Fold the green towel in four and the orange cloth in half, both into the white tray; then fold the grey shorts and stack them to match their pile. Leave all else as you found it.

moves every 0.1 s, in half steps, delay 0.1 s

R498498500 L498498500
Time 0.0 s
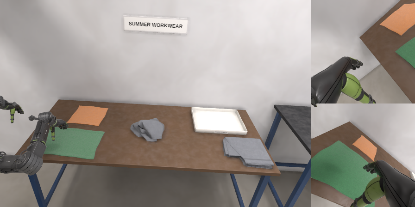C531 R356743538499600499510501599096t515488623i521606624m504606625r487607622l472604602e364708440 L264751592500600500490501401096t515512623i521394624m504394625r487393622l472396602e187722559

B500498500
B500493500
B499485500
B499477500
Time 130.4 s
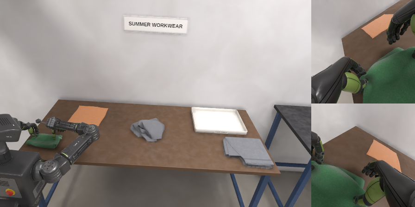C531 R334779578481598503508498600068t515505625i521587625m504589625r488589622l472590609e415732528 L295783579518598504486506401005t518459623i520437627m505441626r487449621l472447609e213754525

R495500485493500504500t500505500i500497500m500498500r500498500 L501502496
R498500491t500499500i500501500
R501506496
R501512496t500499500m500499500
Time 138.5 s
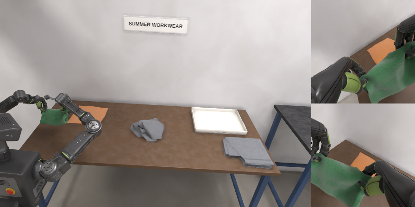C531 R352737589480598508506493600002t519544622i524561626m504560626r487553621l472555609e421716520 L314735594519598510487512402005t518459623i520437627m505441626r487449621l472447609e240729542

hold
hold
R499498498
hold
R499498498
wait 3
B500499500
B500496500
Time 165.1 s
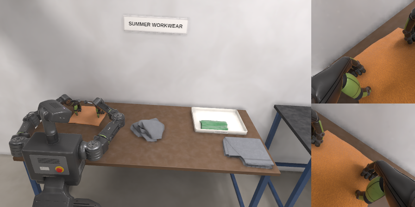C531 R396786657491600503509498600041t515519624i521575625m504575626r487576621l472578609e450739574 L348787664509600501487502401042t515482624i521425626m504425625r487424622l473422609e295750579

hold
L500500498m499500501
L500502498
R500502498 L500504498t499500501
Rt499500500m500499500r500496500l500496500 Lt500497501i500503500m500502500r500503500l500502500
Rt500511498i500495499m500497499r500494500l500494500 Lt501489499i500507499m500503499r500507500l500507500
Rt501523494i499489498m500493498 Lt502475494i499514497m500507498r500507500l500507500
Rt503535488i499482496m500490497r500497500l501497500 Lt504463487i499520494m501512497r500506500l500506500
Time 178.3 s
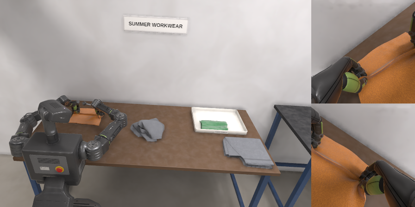C531 R395784653492599508509493599000t519550620i521562626m504552623r488552621l472554609e454737572 L347785662509599506487507401000t516455622i520440625m504442624r488446622l472444610e290751577

R500460498504500499500 L501460496502498499500
R501448496 L501448496504498499500e498472501
R501436496504498499500 L499436496
R499428496 L497428493504500501500
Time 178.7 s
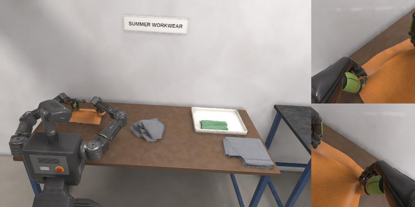C531 R395775653492599510509491599000t519550620i521562626m504552623r488552621l472554609e454732571 L347776662510599508488509401000t516455622i520440625m504442624r488446622l472444610e290745578

R501426496 L500424492504498499500
R499426496504498501500e495464497 L500426492504498499500
R499428496506498499500e497464493 L500430492504498499500
R501432494506498499500e497470495 L500434492504498499500
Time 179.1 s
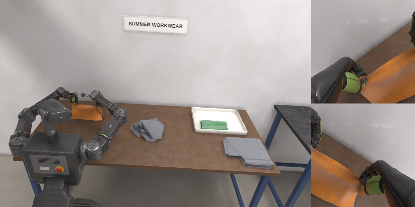C531 R395759652492599513508488599000t519550620i521562626m504552623r488552621l472554609e454725570 L347760661510599511489512401000t516455622i520440625m504442624r488446622l472444610e290739578

R502436492506496499500e499472494 L503434488506498499500
R504438491506496499500e501478494 L503438486506496501500
R505440489506496499500e501478494 L502440484506496501500
R505442489506496499500 L504442482506496499500
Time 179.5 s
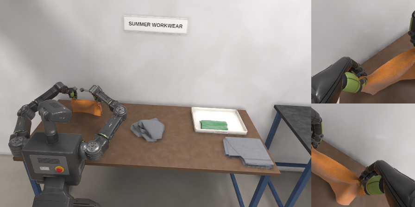C531 R396746651492598517505484599000t519550620i521562626m504552623r488552621l472554609e455720568 L348747659510598515491516402000t516455622i520440625m504442624r488446622l472444610e290732578

R505444487506498499500 L504444482506496499500
R505448487506498499500 L504448482506498499500
R505450487504496499500 L504450482506498499500
R505452489504496499500 L502454482
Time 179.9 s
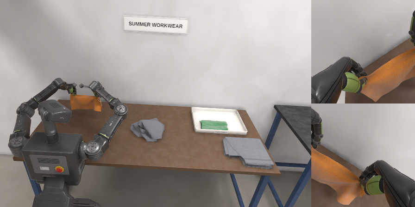C531 R397735649493598521503479598000t519550620i521562626m504552623r488552621l472554609e456715567 L349735656510597520493521402000t516455622i520440625m504442624r488446622l472444610e291727577

R505456489504498499500 L504456482504498499500
R505464489504498501500 L504462482504496499500
R505468489504498501500 L504466484
R504478493 L502476490e503482497
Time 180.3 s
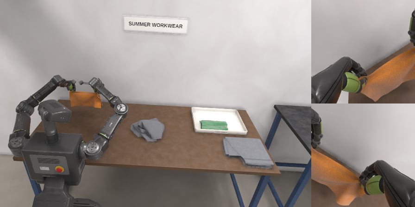C531 R398726648492597524501476597000t519550620i521562626m504552623r488552621l472554609e457713565 L350727653510597523496524403000t516455622i520440625m504442624r488446622l472444610e291724576

L501490496502500500500
hold
hold
hold
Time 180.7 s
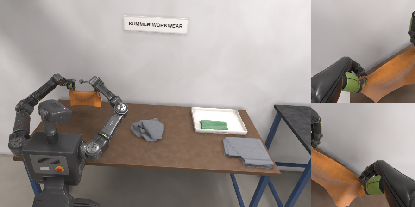C531 R398725647492597524501476597000t519550620i521562626m504552623r488552621l472554609e456712565 L350725652510597524496525403000t516455622i520440625m504442624r488446622l472444610e291722576

hold
hold
hold
R500496498
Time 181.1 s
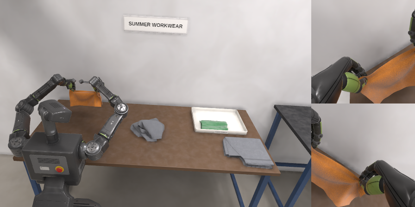C531 R398725647492597524501476597000t519550620i521562626m504552623r488552621l472554609e456712565 L350725652510597524496525403000t516455622i520440625m504442624r488446622l472444610e291722576

hold
hold
hold
hold
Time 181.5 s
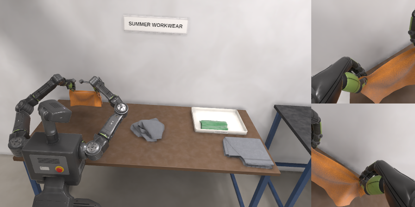C531 R398724647492597524501476597000t519550620i521562626m504552623r488552621l472554609e456712565 L350725652510597524496524403000t516455622i520440625m504442624r488446622l472444610e291722576

hold
hold
B500497500
B500492500
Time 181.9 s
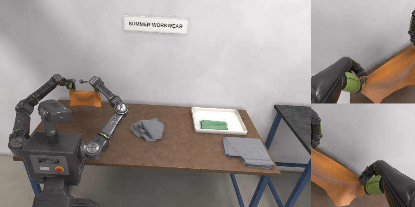C531 R398724647492597524501476597000t519550620i521562626m504552623r488552621l472554609e457712565 L350725652510597524496524403000t516455622i520440625m504442624r488446622l472444610e291722576

B500488500
B500484500
B500479500
B500475500
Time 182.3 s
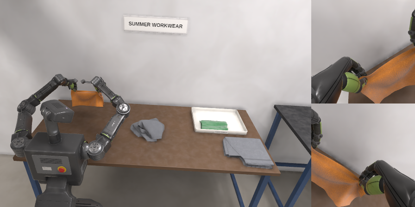C531 R404724647492597524501476597000t519550620i521562626m504552623r488552621l472554609e464712565 L355725652510597524496524403000t516455622i520440625m504442624r488446622l472444610e298722576

B500471500
B500467500
B499463500
B499460499
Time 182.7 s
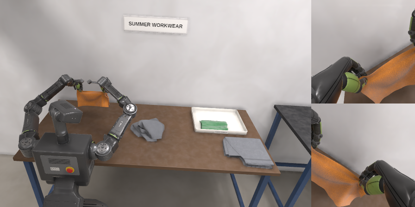C531 R417724647492597524501476597000t519550620i521562626m504552623r488552621l472554609e477712564 L368725652510597524496524403000t516455622i520440625m504442624r488446622l472444610e312722575

B500456499
B500453500
B500449500
B499446500
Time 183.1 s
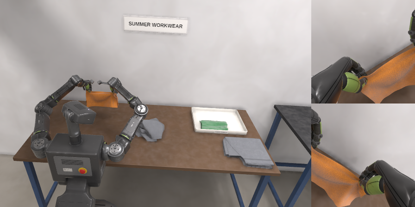C531 R436724646492597524501476597000t519550620i521562626m504552623r488552621l472554609e497712563 L388725651510597524496524403000t516455622i520440625m504442624r488446622l472444610e332722574

B499443500
B500440500
B500437500
B499436500
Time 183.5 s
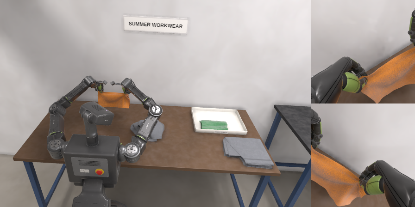C531 R461724644492597524501476597000t519550620i521562626m504552623r488552621l472554609e523712562 L413725649510597524496525403000t516455622i520440625m504442624r488446622l472444610e358722573

B499434499
B500432499
B500430500
B499429500
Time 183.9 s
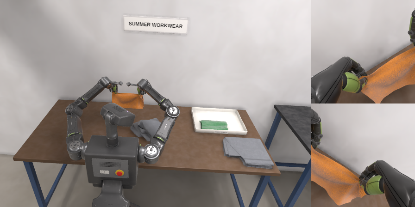C531 R490724643492597524501476597000t519550620i521562626m504552623r488552621l472554609e552712561 L442725648510597524495525403000t516455622i520440625m504442624r488446622l472444610e387722572

B499427500
B499427500
B500427500
B500426499
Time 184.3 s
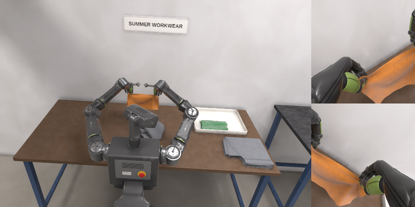C531 R522724642492597524501476597000t519550620i521562626m504552623r488552621l472554609e584712559 L474725647510597524495525403000t516455622i520440625m504442624r488446622l472444610e418722571

B500426499
L499498498 B499426500
B499428500
B499427500
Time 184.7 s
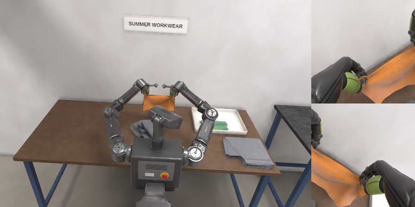C531 R554725640492597524501476597000t519550620i521562626m504552623r488552621l472554609e616712558 L506725645510597524495524403000t516455622i520440625m504442624r488446622l472444610e450722569

B499428499
B499430500
B500432500
B500434500
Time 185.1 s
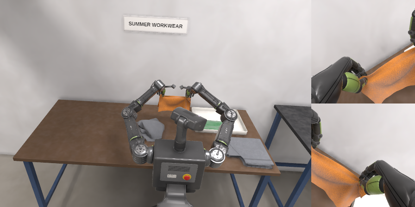C531 R585724639492597524501476597000t519550620i521562626m504552623r488552621l472554609e646712556 L536725644510597524495525403000t516455622i520440625m504442624r488446622l472444610e480722568

B500436499
B499438499
B499440500
B500442500
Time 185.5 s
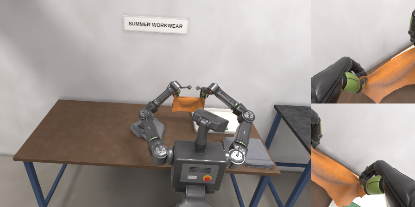C531 R612725638492597524501476597000t519550620i521562626m504552623r488552621l472554609e673712555 L564725643510597524495524403000t516455622i520440625m504442624r488446622l472444610e508722567

B500445500
B500449500
B499452500
B500456500
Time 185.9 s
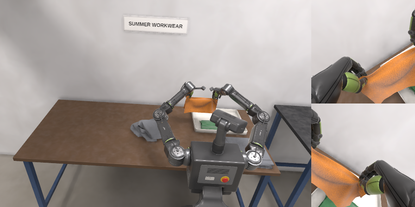C531 R636725636492597524501476597000t519550620i521562626m504552623r488552621l472554609e695712554 L587725642510597524495524403000t516455622i520440625m504442624r488446622l472444610e530722566

B500459500
B500463500
B499466499
B499471499
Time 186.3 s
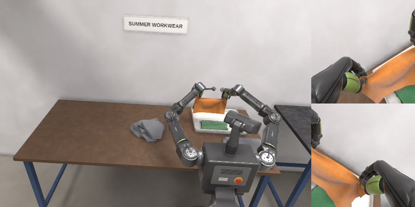C531 R653724636492597524501476597000t519550620i521562626m504552623r488552621l472554609e712712553 L604725641510597524495524403000t516455622i520440625m504442624r488446622l472444610e547722565

B500475500
B500479501
B500483500
B500488500
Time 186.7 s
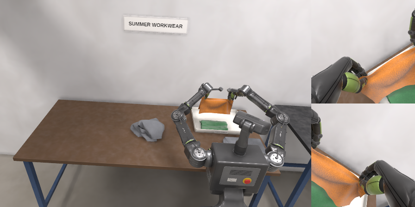C531 R663724635492597524501476597000t519550620i521562626m504552623r488552621l472554609e721712552 L615725640510597524495524403000t516455622i520440625m504442624r488446622l472444610e556722564

B500492500
hold
hold
hold
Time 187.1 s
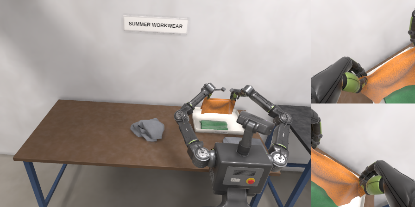C531 R666724635492597524501476597000t519550620i521562626m504552623r488552621l472554609e723712552 L618725640510597524495524403000t516455622i520440625m504442624r488446622l472444610e558722564

hold
hold
hold
hold
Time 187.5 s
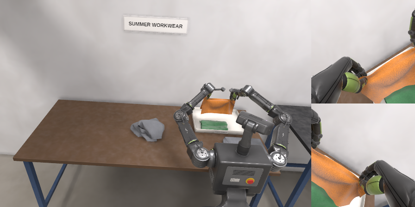C531 R666724635492597524501476597000t519550620i521562626m504552623r488552621l472554609e723712552 L617725640510597524495524403000t516455622i520440625m504442624r488446622l472444610e558722564

hold
hold
hold
hold
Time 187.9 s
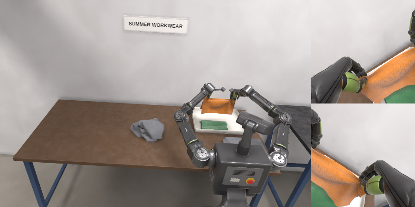C531 R666724635492597524501476597000t519550620i521562626m504552623r488552621l472554609e723712552 L617725640510597524495524403000t516455622i520440625m504442624r488446622l472444610e558722564

hold
hold
hold
hold
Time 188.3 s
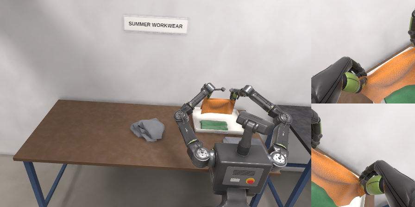C531 R666724635492597524501476597000t519550620i521562626m504552623r488552621l472554609e723712552 L617725640510597524495524403000t516455622i520440625m504442624r488446622l472444610e558722564

hold
hold
hold
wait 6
R502498509504500499500 L502498509504500501500
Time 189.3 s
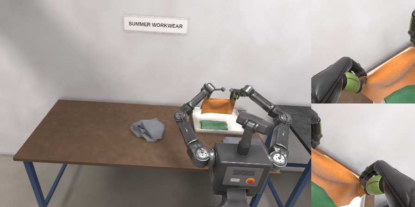C531 R666724635492597524501476597000t519550620i521562626m504552623r488552621l472554609e723712552 L617725640510597524495524403000t516455622i520440625m504442624r488446622l472444610e558722564

R506500520506500499500 L506500520506500499500
R510504529508500500500 L510504527508500500500
R511506533510500500500 L511504531511498498500
R512508536511498498500 L510504535511498498500
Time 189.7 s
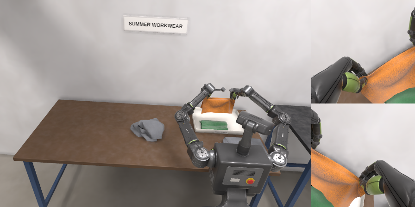C531 R667725641492595529501471596000t519550620i521562626m504552623r488552621l472554609e723714553 L619726646510595529496530405000t516455622i520440625m504442624r488446622l472444610e561723565

R512508538513498499500 L511506540513500499500l500501500
R511512542515500499500 L511510542515500499500
R510514543515500499500 L510514543515498499500
R510516543515500499500 L510516543515498499500
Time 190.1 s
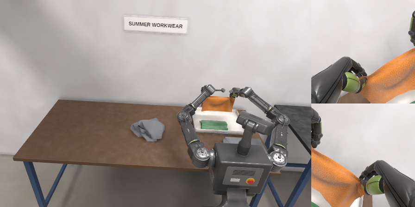C531 R670728651493592538500462592000t519550620i521562626m504552623r488552621l472554609e722718555 L621728656511592538496538408000t516455622i520440625m504441624r488446622l472445610e565726567

R510518543515500499500 L508518543515500497500
R508520545516500500500e492518508 L508518543517500498500
R506520545516500500500 L507520543517498498500
R507522541516500500500 L505522540517498498500
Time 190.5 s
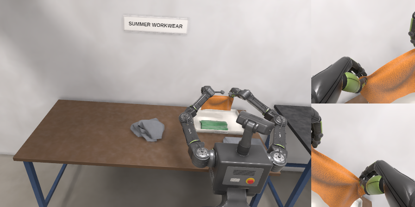C531 R672733661493587548500452588000t519550620i521562626m504552623r488552621l472554609e720722557 L623733666511587548497548413000t516455621i520440625m504441625r488446622l472445610e568730568

R505526540517500498500 L503524540516500500500
R504528538519500498500 L504526538516500500500
R502530535518500500500 L502528535519500498500
R503534531516500500500 L501530533517500498500e514524503
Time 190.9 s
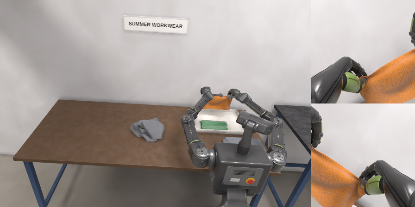C531 R673739670494581559499441581000t519550620i521562626m504552623r488552621l472554609e718728559 L625739675512580558497559419000t516455621i520440625m504441625r488446622l472445610e572736569

R501532529515500499500 L499530531515498499500e518522502
R500530525513500499500 L498528526515498499500e516522502
R499528522513500499500 L499526522513500499500m501511495
R500526518513500499500 L498524518511500498500r500501500
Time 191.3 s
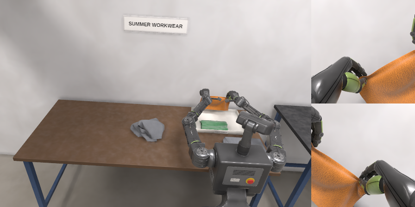C531 R673746677494575566499434575000t519550620i521562626m504552623r488552621l472554609e715735561 L625745682512574566497567425000t516455621i520440625m504441625r488446622l472445610e574740570

R499518514510500500500 L498520516509500498500
R499510506 L498510508506500499500
hold
hold
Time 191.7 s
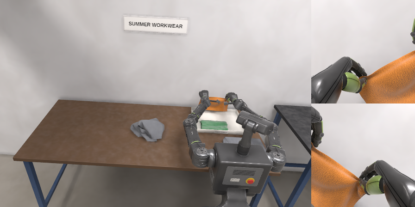C531 R673749679494572569499431572000t519551620i521562626m504552623r488552621l472554609e714739562 L625748684512571569497570428000t516455621i520440625m504441625r488447622l472445610e576743570

hold
R500496498
L499498498
hold
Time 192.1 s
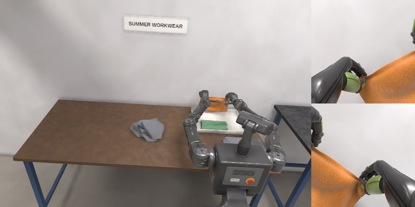C531 R673749679494572569499431572000t519551620i521562626m504552623r488552621l472554609e714738562 L625748684512571569498570428000t516455621i520440625m504441625r488447622l472445610e576743570

L497498497
hold
hold
hold
